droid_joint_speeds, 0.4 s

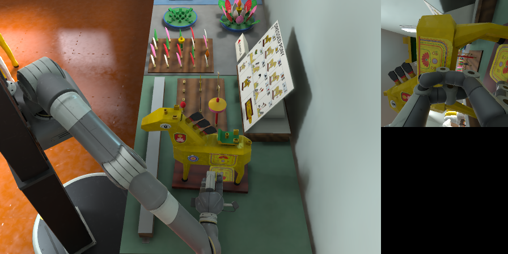R joints 80 100 19 47 -2 140 -19, 443 -393 145, 63 75 20, 16 13 -98, 69, tips 0 32 136, 30 -25 119, 0 124 157, -30 123 157. Torso joints 825. Base. Camera -22 -949 1266, 35 52 -78, 82 -57 -1

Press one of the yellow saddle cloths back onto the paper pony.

[0.00, 0.00, 0.00, 0.01, 0.00, -0.01, 0.00, 0.51, 0.000, 0.000, 0.000, 0.000, 0.000, 0.000, 0.000, 0.011, -0.011, 0.000, 0.003, -0.001, 0.000, 0.000, 0.000, 0.002]
